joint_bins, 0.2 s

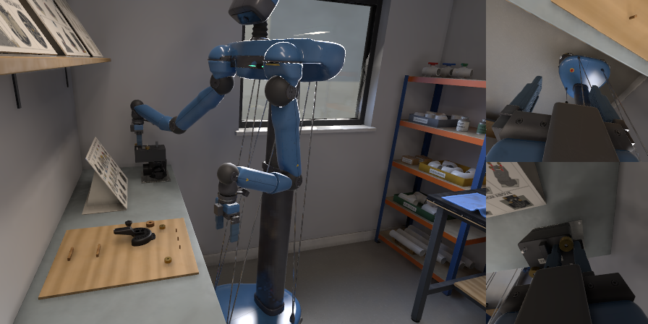R joints 64 43 66 0 -109 -50, 341 -746 1059, 0 0 -100, -25 -97 0, 27. L joints 5 -20 131 0 -111 -5, 300 232 954, 0 0 -100, 0 -100 0, 94. Torso joints 789. Base. Camera 818 1115 1541, -52 -80 -30, -84 54 4

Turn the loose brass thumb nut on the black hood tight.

127 137 108 128 138 129 74 125 130 127 127 127 130 255 128 128 128 128
